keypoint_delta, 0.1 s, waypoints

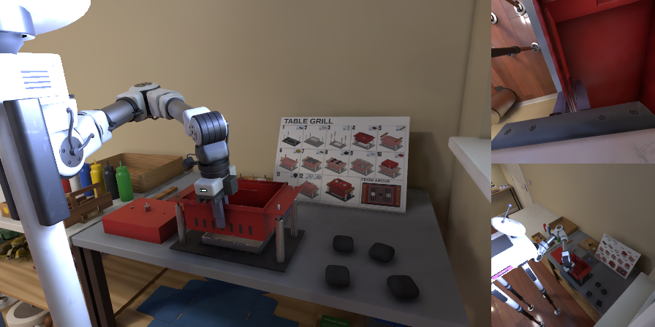R -75 324 656, 5 100 9, 41 -10 91, 11. Base. Camera 423, -2 28 96, 100 6 0

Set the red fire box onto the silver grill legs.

R499518497507499516497501496 B501500500
